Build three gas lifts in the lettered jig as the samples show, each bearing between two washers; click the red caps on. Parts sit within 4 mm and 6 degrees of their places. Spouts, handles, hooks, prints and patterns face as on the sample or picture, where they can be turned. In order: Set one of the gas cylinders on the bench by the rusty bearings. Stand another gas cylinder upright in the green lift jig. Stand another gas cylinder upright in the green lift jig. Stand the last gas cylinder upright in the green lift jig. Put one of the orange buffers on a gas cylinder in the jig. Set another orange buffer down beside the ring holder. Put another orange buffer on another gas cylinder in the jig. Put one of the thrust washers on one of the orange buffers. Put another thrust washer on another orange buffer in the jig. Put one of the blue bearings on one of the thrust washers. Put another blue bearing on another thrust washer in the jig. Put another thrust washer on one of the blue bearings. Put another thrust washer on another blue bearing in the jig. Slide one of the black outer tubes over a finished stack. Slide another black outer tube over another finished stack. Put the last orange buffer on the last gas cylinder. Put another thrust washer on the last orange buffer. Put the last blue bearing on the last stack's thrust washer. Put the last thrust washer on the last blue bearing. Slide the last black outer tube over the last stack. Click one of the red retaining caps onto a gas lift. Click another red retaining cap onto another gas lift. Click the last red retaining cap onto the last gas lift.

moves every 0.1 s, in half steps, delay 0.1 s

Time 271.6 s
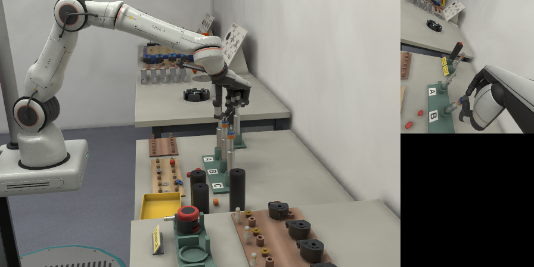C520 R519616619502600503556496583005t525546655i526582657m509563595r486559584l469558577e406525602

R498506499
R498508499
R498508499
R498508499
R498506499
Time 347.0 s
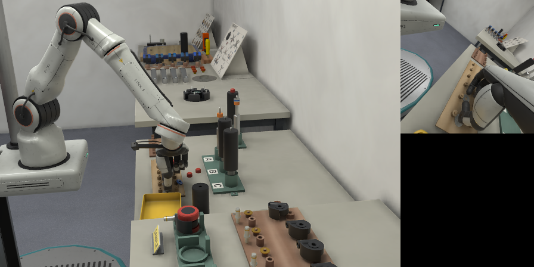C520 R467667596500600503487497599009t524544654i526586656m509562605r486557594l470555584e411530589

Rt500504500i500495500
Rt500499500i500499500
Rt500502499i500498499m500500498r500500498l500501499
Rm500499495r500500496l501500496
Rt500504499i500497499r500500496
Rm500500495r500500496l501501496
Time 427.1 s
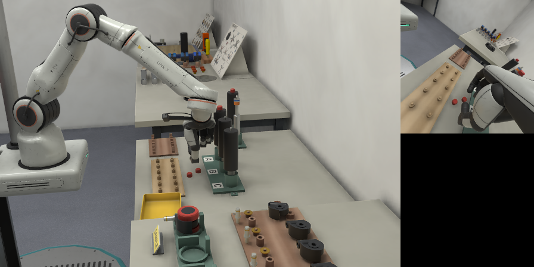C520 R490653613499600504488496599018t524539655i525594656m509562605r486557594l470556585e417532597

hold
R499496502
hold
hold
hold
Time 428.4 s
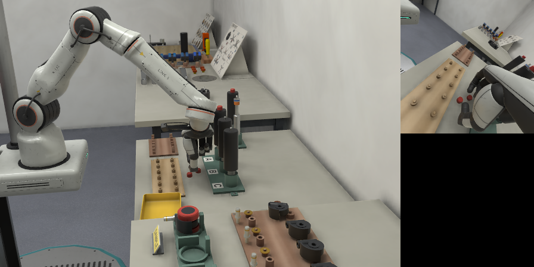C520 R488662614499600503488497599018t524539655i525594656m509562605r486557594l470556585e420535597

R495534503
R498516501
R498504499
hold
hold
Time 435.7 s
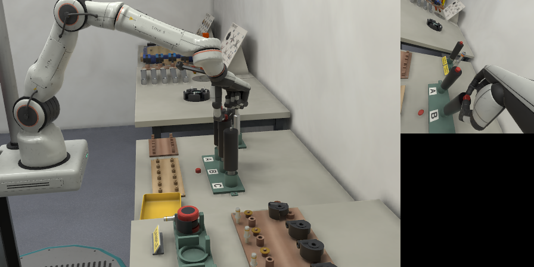C520 R519618619502600503556496583006t525547654i526583656m509564589r485561579l469559572e406525602

R498498499m500499502r500499501l501500501
Rt500504499i500496498
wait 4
Rt500503499
R498496499t500501499i500499499
Rt500499500i500501500
R498494499t500499500i500501500
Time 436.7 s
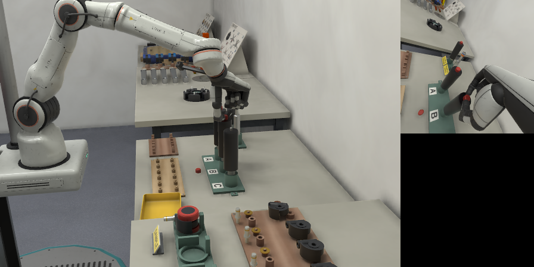C520 R519617619502600503556497583007t525546655i525584657m509563591r486560580l469559573e406525602

R498492499t500498500i500502500
R498486499t500498500i500502500
R498466499t500495500i499505500m500500501r500500501l500500501
R495450503500498500500t500494500i499508500m500499507r500498506l501498505
R484460514500488494500t500496500m500500508r500498505l500499505
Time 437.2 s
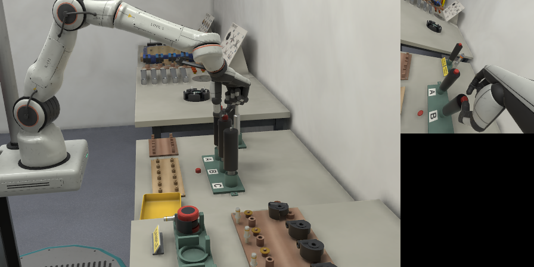C520 R519611619502600503556496583014t525541655i525590657m509563593r486560582l469559574e404524602

R474482526497476489500m500500509r500496506l501497507
R466506534496468484500m500499508r500497505l500500504
R461520535496466484500r500498505l500500502
R461526535498466485500m500499504l500500502
R461526535498466485500r500500503
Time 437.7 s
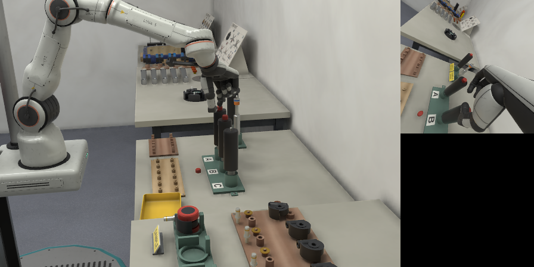C520 R511612628516599502530494595017t525539655i524594657m509561604r486556591l469557581e398521605

R461526535496466484500r500501502l501500502
R462526533496466484500r500501502l501500502
R462528533498466485500
R463534527498468485500r500501501l500499501
R468556503497472487500
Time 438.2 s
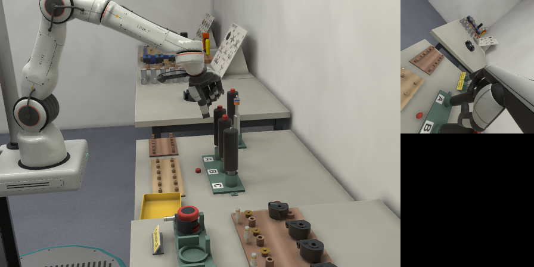C520 R502620637530595505497496600017t525539655i524594657m509561605r486557593l470556584e394519607

R475578476498478491500l501499501
R484590452501488496500
R491590442
R494588440
R496580449
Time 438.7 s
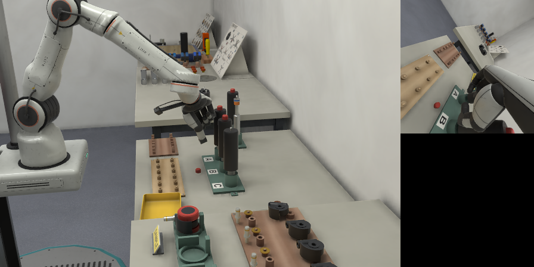C520 R498643626534594509487496599017t525539655i524594657m509561605r486557594l470556585e403523602

R497564468
R497544487
R499520498
R498504499498500499500
hold
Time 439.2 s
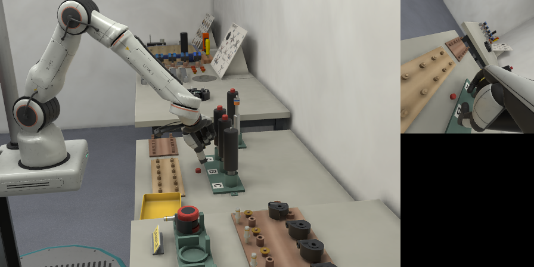C520 R498654621533594508487496599017t525539655i524594657m509561605r486557594l470556585e409527600

hold
hold
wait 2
R493510504
R488526507
R488544507
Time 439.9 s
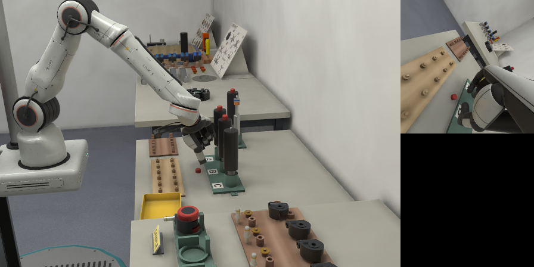C520 R497657622533594508487497599017t525539655i524594657m509561605r486557594l470556585e410527600

R490554506
R491548504
R493534502
R498514499
hold
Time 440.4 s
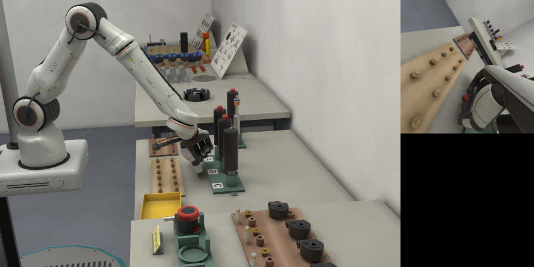C520 R495668623533594508487496599017t525539654i524594657m509561605r486557594l470556585e415531599

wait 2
Rt500505500i501495500
hold
Ri501495500
Rt500502500i500495500
Ri500495500
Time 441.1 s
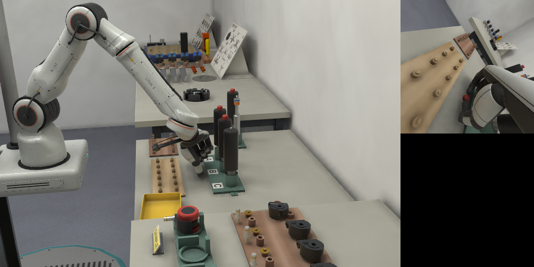C520 R496668623533594508487497599009t525544655i525588657m509561605r486557594l470556585e415531599

Rt500502500i500495500
Rt500503500i501495500
Rt500504500i501495500
Rt500501499i500498499
Rt500503498i500497497m500500497r500500497l500500498
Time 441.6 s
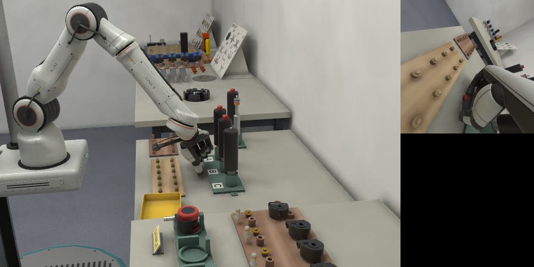C520 R496667623533594508487497599005t524546655i526583658m509561605r486557594l470556585e415531599

Rt501506497i501494496m500499495r500500496l500500496
Rr500500496l501500496
Ri501495498m500500495r500500496l501501496
Rt500504499i500497500m500500495r500500496l501501496
Rt500503499i500498500r500500496
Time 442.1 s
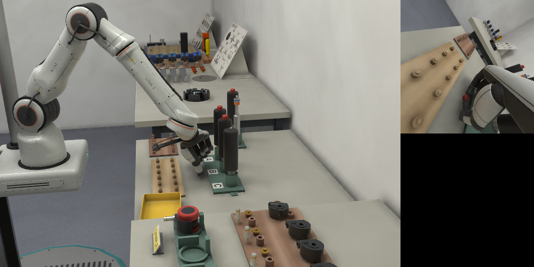C520 R496668623533594508487497599004t525546654i526583656m509561598r486557588l470557579e415531599

Rm500500496r500501496l500501497
Rm500501497
R498500501m500502498r499502498l500501498
R498504501
R498504499
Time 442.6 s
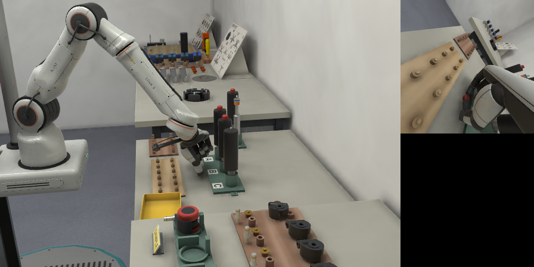C520 R496668623534594508487497599005t524546654i526583657m509563594r486558584l469558576e415531599

Rt501504499i501496499r500501499
Rm500501498r500502498l500500499
R498504499t501505498i501495498m500501497r500501497l500501498
Rt501506498i501494498m500501497r500501497l500501498
R498502499i501493497m500500498r500501498
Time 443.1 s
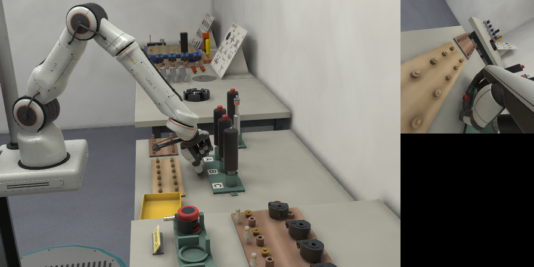C520 R496668623533594508487496599006t524547654i526583656m509564591r486560581l469559573e415531599

R498498499t501506498m500500498l500500499
R498494499r499501499
R498490499i501495498
R498486499t501503499i500497499
R498484499i500498499m500500502r500500501l501500501
R500470500m500499503r500499502l501499502
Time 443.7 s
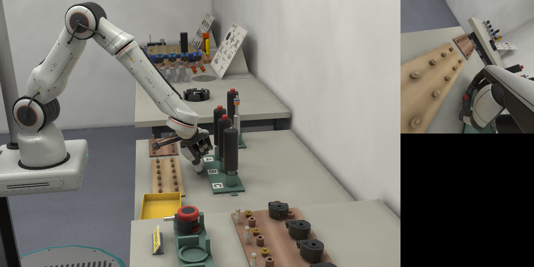C520 R495666623534594508487497599006t525546654i526582657m509564589r485561580l468559573e414530599

R500448500500502500500t500503499m500499503
R501422498500508500500m500499502r500499502l501499502
R501402496500516500500
R505390495500522500500m500500501
R505388495499526502500t500504498i500496498m500501500r500501499l501501500
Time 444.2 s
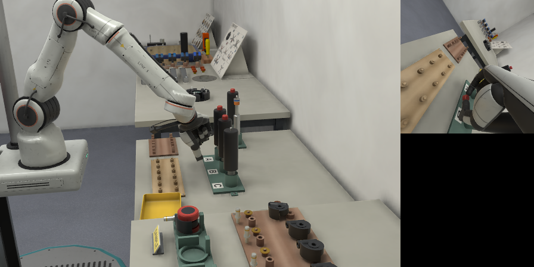C520 R496647622534594505495497600005t525546655i525583657m509562593r486559583l469558575e399521602

R505390495499526502500t501505498i501495498m500501498r500501498l501501498
R505390495500524500500r500501497l500501498
R509392490500526500500t501506498i501494498m500501497l500501498
R517396482500530500500t500507497r500501498
R536414462500530500500i501494497
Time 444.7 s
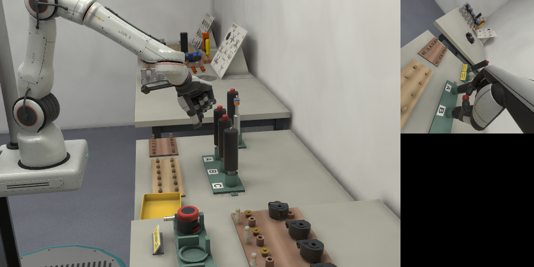C520 R499617620534594496521497598006t525547654i526582657m509564590r486560580l469559573e381515606

R554446440500530500500t500508497i501493497
R567476425500528500500t501507498
R573492417498528499500
R573500419499526498500
R569506424499524498500
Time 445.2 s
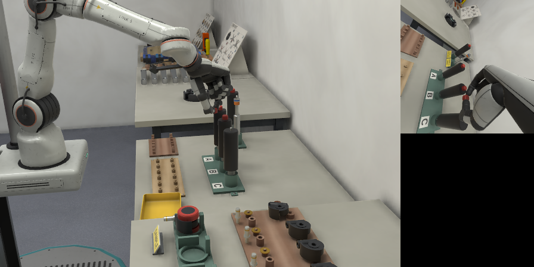C520 R515607602531594487546497589005t525547655i526582657m509564589r486561580l469559573e389517602

R552514442499518498500
R525528470
R504528493
R498516499
Ri501494497l500500499
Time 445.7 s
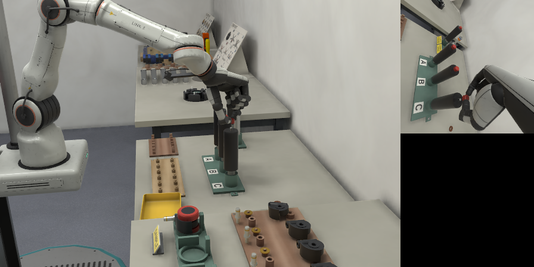C520 R524612591530594484555497583005t525547655i526582657m509564589r486561580l469559573e396520599

Rt501504498i501496498
Rt500503499i500497499m500499501r500500501l501499501
Rm500499503r500499502l501499502
Rr500499503l501499503
Rm500500503
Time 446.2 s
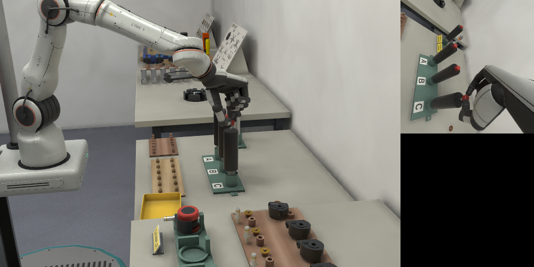C520 R524612591530594484555497583005t525546655i525583657m509563591r486560581l469558574e396520599

hold
hold
R498500499499502502500
R496502499500502506500
R498506499502500507500
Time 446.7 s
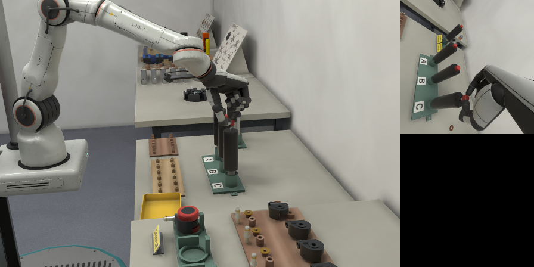C520 R523612591528595483556498583006t525546655i525583657m509563593r486560583l469558575e396520599

R498508499
R498508499
R498502501
R498502501
hold
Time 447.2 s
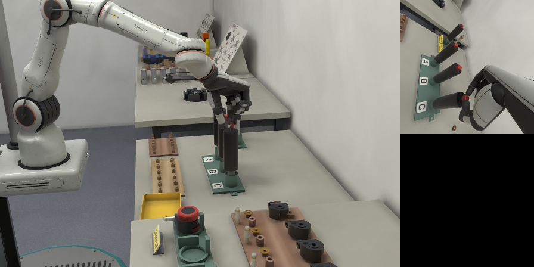C520 R523614591527595484556498583006t525546655i525583657m509563593r486560583l469558575e398521599

R498502499
hold
R498502499
R498504501
R498508501
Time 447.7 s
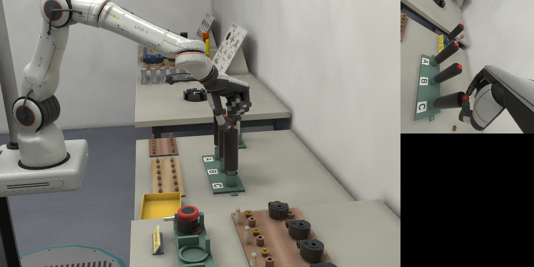C520 R523615591527595484556498583006t525546655i525583657m509563593r486560583l469558575e398521599

R498508501
R498504499
R498498499
Rt501504498i501496498
hold
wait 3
